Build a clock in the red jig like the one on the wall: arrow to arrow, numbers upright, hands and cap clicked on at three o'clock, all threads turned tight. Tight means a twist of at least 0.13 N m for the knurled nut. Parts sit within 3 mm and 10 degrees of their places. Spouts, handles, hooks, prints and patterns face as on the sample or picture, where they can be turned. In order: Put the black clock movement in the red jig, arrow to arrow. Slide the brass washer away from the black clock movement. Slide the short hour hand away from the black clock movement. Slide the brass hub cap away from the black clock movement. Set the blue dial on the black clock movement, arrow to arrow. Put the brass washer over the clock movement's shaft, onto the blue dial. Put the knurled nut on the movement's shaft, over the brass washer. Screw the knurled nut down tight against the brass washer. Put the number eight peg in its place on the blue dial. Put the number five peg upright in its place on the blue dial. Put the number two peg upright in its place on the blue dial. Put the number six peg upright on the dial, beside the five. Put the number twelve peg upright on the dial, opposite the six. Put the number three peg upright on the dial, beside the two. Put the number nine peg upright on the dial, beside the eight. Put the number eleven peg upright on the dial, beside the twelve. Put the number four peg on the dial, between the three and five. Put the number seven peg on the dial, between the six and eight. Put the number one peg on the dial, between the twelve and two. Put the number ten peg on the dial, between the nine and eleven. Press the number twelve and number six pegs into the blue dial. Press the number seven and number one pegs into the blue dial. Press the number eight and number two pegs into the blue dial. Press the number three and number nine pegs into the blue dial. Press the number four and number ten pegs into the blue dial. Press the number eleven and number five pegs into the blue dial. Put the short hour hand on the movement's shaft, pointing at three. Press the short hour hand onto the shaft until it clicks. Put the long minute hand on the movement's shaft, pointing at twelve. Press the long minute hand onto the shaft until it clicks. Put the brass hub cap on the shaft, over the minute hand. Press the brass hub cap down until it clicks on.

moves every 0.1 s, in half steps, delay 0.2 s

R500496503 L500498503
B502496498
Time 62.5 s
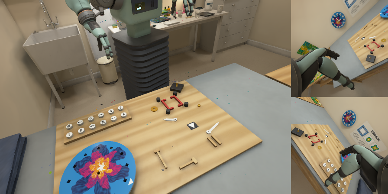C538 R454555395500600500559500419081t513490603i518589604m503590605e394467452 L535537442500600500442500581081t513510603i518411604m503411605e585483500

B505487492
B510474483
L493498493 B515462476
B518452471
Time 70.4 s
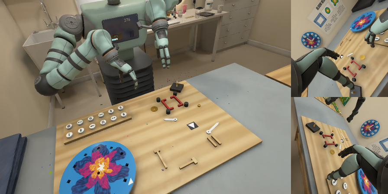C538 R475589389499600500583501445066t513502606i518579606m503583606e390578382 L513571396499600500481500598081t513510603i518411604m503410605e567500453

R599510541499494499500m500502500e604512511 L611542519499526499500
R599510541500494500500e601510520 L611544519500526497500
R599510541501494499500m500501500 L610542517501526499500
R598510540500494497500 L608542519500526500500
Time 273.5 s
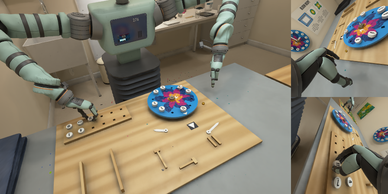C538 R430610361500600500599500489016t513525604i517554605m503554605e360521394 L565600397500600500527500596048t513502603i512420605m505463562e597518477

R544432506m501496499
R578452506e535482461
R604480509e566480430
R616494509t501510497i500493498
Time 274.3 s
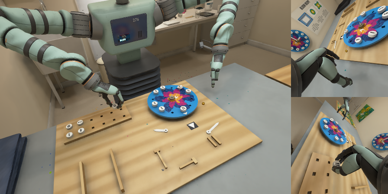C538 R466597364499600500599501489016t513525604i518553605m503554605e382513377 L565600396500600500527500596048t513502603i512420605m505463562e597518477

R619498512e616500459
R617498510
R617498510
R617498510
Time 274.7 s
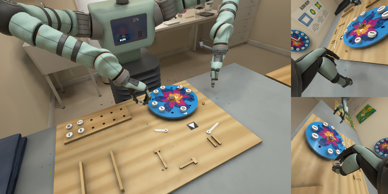C538 R489596366499600500599501489016t513525604i518553605m503554605e401513370 L565600397500600500527500596048t513502603i512420605m505463562e597518477

R617498510
R617498510e610518506
R613500509e609524513
R599512509e590536514
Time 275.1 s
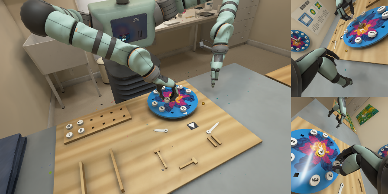C538 R518597368499600500599501489016t513525604i518553605m503554605e431516368 L565600397500600500527500596048t513502603i512420605m505463562e597518477

R578524506e572546512
R541532503e544538508
R513532502
R500518500t501512497i499493498m501495498
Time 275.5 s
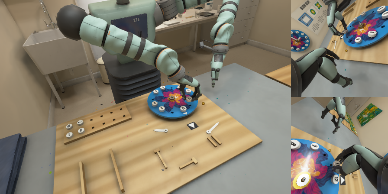C538 R535600369499600500599501489016t513525604i518553605m503554605e445521370 L566600397500600500527500596048t513502603i512420605m505463562e598518477

Rt501509497i499495498m501496498
hold
R497498503
hold
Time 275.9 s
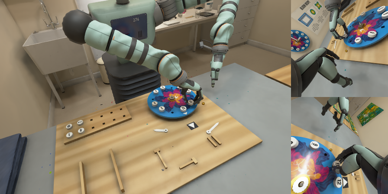C538 R536604369500600500599500489017t513524604i518553605m504554605e448524371 L565600397500600500527500596048t513502603i512420605m505463562e597518477

R497500503
R497502503
R497504503
R497504503
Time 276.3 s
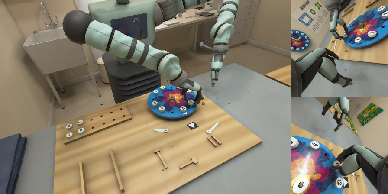C538 R536605369500600500599500489017t513524604i517553605m504554605e448525371 L566600397500600500527500596048t513502603i512420605m505463562e597518477

R497504503
R496502501
hold
Rt501512497i500494499
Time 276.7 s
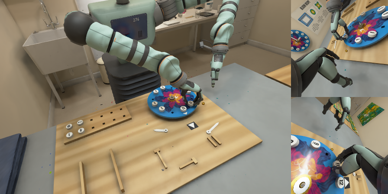C538 R536606369500600500599500489017t513524604i517553605m504554605e448525371 L565600397500600500527500596048t513502603i512420605m505463562e597518477

R499500501t501513496i500493498m500495498
Rt501515496i500492498m500494498
Rt501511497i500494498m500496498
Rt500504500i500498500m500499500
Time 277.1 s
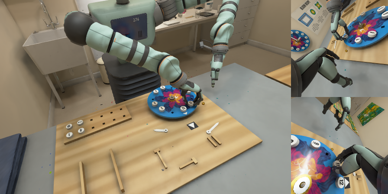C538 R536606369500600500599500489016t513524604i518553605m504554604e448526371 L565600397500600500527500596048t513502603i512420605m505463562e597518477

R497496500t500499500i500501500m500501500
Rt500499500i499502500m500502500
R496492501t500498500i499502500m500502500
R496476501t500498500i500503500m500503500
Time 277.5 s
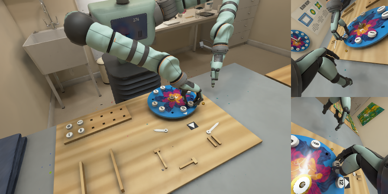C538 R536606369500600500599500489020t513523604i518554605m503555605e448526371 L566600397500600500527500596048t513502603i512420605m505463562e597518477

R490460501t500496500i500505500m500505500
R460456496i500505500
R428460488t499497500i500504500
R401474483t499498500m500502500
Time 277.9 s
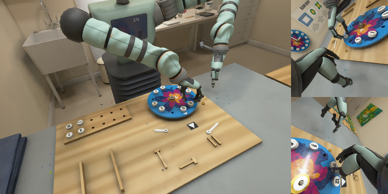C538 R532599368500600500599500489027t513519604i518559605m503560605e444521370 L566600397500600500528500596048t513502603i512420605m505463562e597518477

R386490478e401478486
R379498477t500499500
R380498478
R380500478
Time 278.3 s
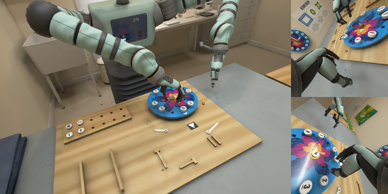C538 R509596363501600499599499489031t513518604i518561605m503562605e422515367 L565600397500600500528500596048t513502603i512420605m505463562e597518477

R379500480
R379500480
R380500478
R379498477
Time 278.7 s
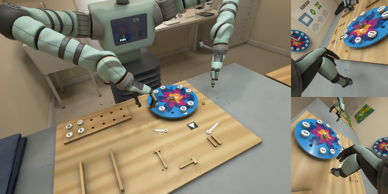C538 R484596358501600499599499489031t513517604i518561605m503562605e397516369 L565600397500600500527500596048t513502603i512420605m505463562e597518477

R379498477
R380500478e414512551
R380500478e425506554
R382498477
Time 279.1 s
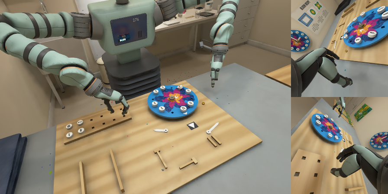C538 R458596353501600500599499489031t513517604i518561605m503562605e375519380 L565600397500600500527500596048t513502603i512420605m505463562e597518477

R382500477
R392514478
R410530483
R445544491
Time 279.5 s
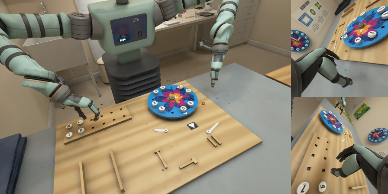C538 R435597348501600500599499489031t513517604i518561605m503562605e363520390 L565600397500600500527500596048t513502603i512420605m505463562e597518477

R477548497
R496542498
R500530500
R501514504
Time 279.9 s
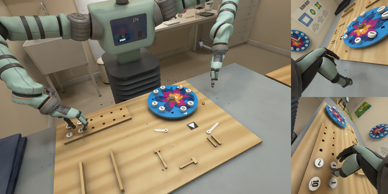C538 R425608346500600500599500489031t513517604i518561605m503562605e361524391 L565600397500600500527500596048t513502603i512420605m505463562e597518477

hold
hold
hold
hold
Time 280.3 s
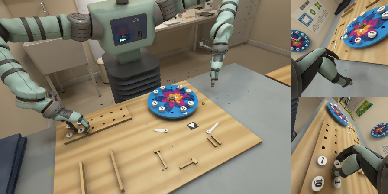C538 R425610346500600500599500489032t513517604i518561605m503562605e361525390 L565600397500600500527500596048t513502603i512420605m505463562e597518477

hold
hold
R501498501
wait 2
Rt500502500i500498500m500498500
Rt500505500i500496500m500493500
Rm500491500
Ri500496500m500496500
Rt500505500i500496500m500496500
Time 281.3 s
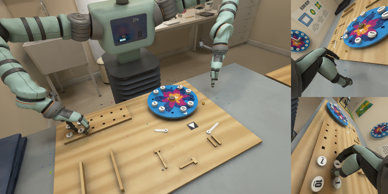C538 R425610346500600500599500489028t513518604i518559605m503558605e362525390 L565600397500600500527500596048t513502603i512420605m505463562e597518477

Ri500496500
Rt500505500i500496500
Rt500506500i500499500m500501500
Rt500507498i500497499m500499499
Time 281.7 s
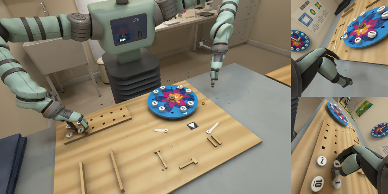C538 R425610346500600500599500489020t513521605i518554605m503553605e362525390 L565600397500600500527500596048t513502603i512420605m505463562e597518477

Rt501513497i500494498m500496499
R500496503t501516495i499490497m500494498
R501478501
R503458503t501516495i499489497m501494498
R518438513
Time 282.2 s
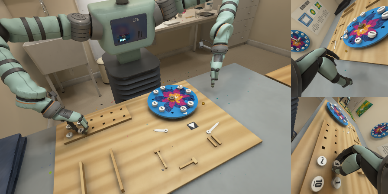C538 R425610346500600500599500489017t513524604i518553605m503553605e361524391 L565600397500600500527500596048t513502603i512420605m505463562e597518477

R542430524
R572452539e514482489
R596480552
R606494557
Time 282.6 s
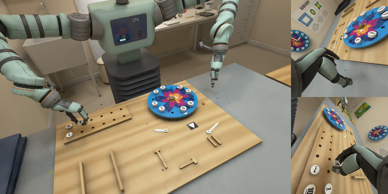C538 R432597349500600499599500489016t513524604i517553605m504553605e361520392 L565599397500600500527500596048t513502603i512420605m505463562e597518477

R607498558
R606498560
R606496560e579488441
R606496560
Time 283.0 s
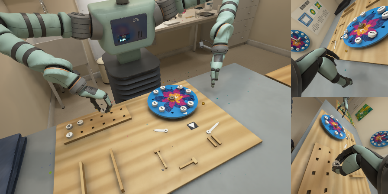C538 R452597360500600500599500489016t513524604i518553605m504553605e369519385 L565600397500600500527500596048t513502603i512420605m505463562e597518477

R606496560
R606498557
R602500555
R589512548
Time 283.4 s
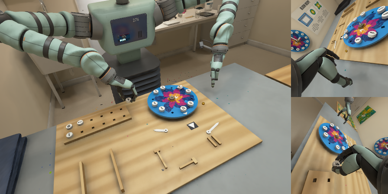C538 R478596374499600500599501490016t513524604i518553605m504553605e393519370 L565600397500600500527500596048t513502603i512420605m505463562e597518477

R571524537
R540532522
R513532507
R499520501t501513496i500491497m500494498
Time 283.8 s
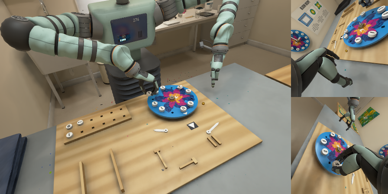C538 R497600384500600500599500490016t513524604i518553605m504553605e410527365 L566600397500600500527500596048t513502603i512420605m505463562e597518477

Rt501510497i500493497m500495498
hold
Ri499494498
hold
